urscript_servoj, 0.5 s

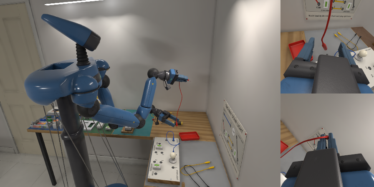R joints -35 50 110 -27 -87 -50, 656 69 542, 96 13 -25, 28 -48 83, 10. L joints 4 2 112 48 -57 -45, 605 114 189, 77 -57 -29, -60 -80 0, 70. Torso joints 675. Base. Camera 332 -1032 888, 2 93 -36, 100 -4 -6
servoj([-0.6151, 0.8655, 1.9262, -0.4648, -1.5124, -0.8691]) # right
rq_move(228) # right
servoj([0.0721, 0.0336, 1.9546, 0.8426, -0.9915, -0.7893]) # left
rq_move(64) # left
set_torso([0.675])
set_base([0.000, 0.000, 0.0000])

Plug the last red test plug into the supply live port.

rq_move(255) # right
servoj([0.0208, 0.1653, 2.0243, 0.5289, -1.3828, -0.5302]) # left
set_base([0.000, 0.000, 0.0001])
